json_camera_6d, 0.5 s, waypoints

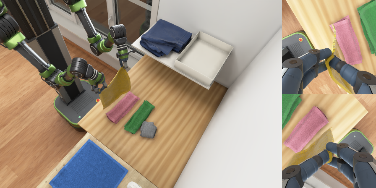R -247 -22 1073, -5 53 85, -98 13 -14, 0, tips 0 -4 144, 12 4 147, -12 1 145. L -111 -180 1178, -3 53 85, 38 79 -48, 0, tips 0 6 146, 12 -5 146, -12 -6 147. Base. Camera 1241, 5 -52 -85
{"right": {"position": [-0.247, -0.022, 1.073], "rotation": [0.190, 0.840, -0.509, -0.980, 0.134, -0.145], "gripper": 0.000, "thumb": [0.000, -0.004, 0.144], "index": [0.012, 0.004, 0.147], "middle": [-0.012, 0.001, 0.145]}, "left": {"position": [-0.111, -0.180, 1.178], "rotation": [0.924, -0.308, 0.225, 0.381, 0.788, -0.484], "gripper": 0.000, "thumb": [0.000, 0.006, 0.146], "index": [0.012, -0.005, 0.146], "middle": [-0.012, -0.006, 0.147]}, "base": [0.000, 0.000, 0.000]}

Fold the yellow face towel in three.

{"right": {"position": [-0.248, -0.020, 1.076], "rotation": [0.188, 0.840, -0.508, -0.981, 0.132, -0.145], "gripper": 0.000, "thumb": [0.000, 0.023, 0.126], "index": [0.012, -0.022, 0.132], "middle": [-0.012, -0.019, 0.133]}, "left": {"position": [-0.112, -0.180, 1.182], "rotation": [0.920, -0.343, 0.192, 0.393, 0.787, -0.475], "gripper": 0.000, "thumb": [0.000, -0.026, 0.125], "index": [0.012, 0.019, 0.132], "middle": [-0.012, 0.019, 0.132]}, "base": [0.000, 0.000, 0.000]}
